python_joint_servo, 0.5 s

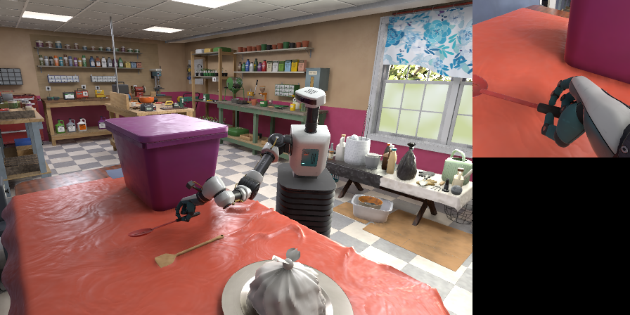R joints 64 25 56 -30 -102 118, 588 -591 59, 33 -33 -88, -71 -71 0, 6, tips 18 31 107, 21 61 109, 6 44 63, -10 43 56, -22 41 52. Torso joints 154. Camera 1655 -243 661, -95 -10 -28, -11 99 1
arm.servo_j([1.120, 0.435, 0.976, -0.520, -1.774, 2.058])
arm.gripper.move(0.006)
arm.move_thumb(0.018, 0.031, 0.107)
arm.move_index(0.021, 0.061, 0.109)
arm.move_middle(0.006, 0.044, 0.063)
arm.move_ring(-0.010, 0.043, 0.056)
arm.move_little(-0.022, 0.041, 0.052)
torso.move(0.154)

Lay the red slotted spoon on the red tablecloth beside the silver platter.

arm.servo_j([1.139, 0.392, 0.988, -0.561, -1.807, 2.058])
arm.gripper.move(0.000)
arm.move_thumb(0.019, 0.049, 0.097)
arm.move_index(0.021, 0.043, 0.097)
arm.move_middle(0.006, 0.045, 0.063)
arm.move_ring(-0.010, 0.042, 0.057)
arm.move_little(-0.022, 0.042, 0.051)
